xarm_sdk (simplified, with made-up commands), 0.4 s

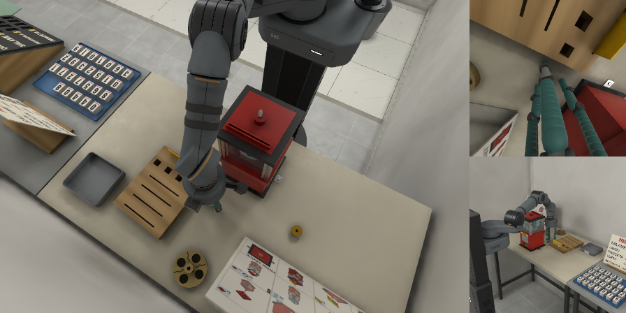R 626 27 14, 0 -1 -100, -43 -90 1, 54. Base. Camera 755 191 754, -35 -21 -91, -50 86 -1
arm.set_servo_cartesian([625.6, 27.3, 14.3, 179.4, -0.1, -25.4])
arm.set_gripper_position(356)
base.move(0.0, 0.0, 0.0)

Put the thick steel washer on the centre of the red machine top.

arm.set_servo_cartesian([625.8, 27.5, 14.4, 179.4, -0.1, -25.4])
arm.set_gripper_position(52)
